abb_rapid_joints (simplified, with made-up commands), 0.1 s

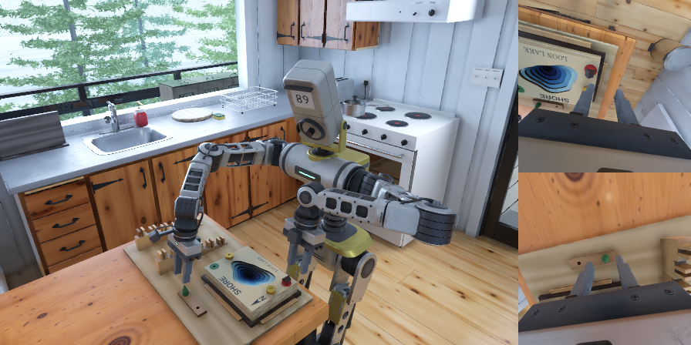R joints 102 7 -107 59 -81 75 -129, 586 -35 98, 20 0 -98, 0 -100 0, 40. L joints 116 59 -101 134 -84 86 -106, 348 197 145, 21 0 -98, 0 100 0, 38. Torso joints 442. Base. Camera 927 770 802, -56 -71 -42, -77 63 -3
T_ROB_R: MoveAbsJ [102.0,7.1,-107.4,59.4,-80.7,75.2,-129.2], v10, fine, tool0;
T_ROB_R: g_MoveTo 40.2;
T_ROB_L: MoveAbsJ [115.9,59.2,-101.0,134.1,-84.3,85.7,-105.8], v10, fine, tool0;
T_ROB_L: g_MoveTo 37.7;
Set_torso [442.5];
Set_base [0.0,0.0,0.0];

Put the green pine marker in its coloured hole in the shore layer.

T_ROB_R: MoveAbsJ [101.9,7.0,-107.5,59.4,-80.9,74.9,-129.1], v20, fine, tool0;
T_ROB_L: MoveAbsJ [120.2,68.5,-98.7,134.7,-79.5,91.2,-114.1], v400, fine, tool0;
Set_torso [443.5];
Set_base [0.1,0.0,0.0];
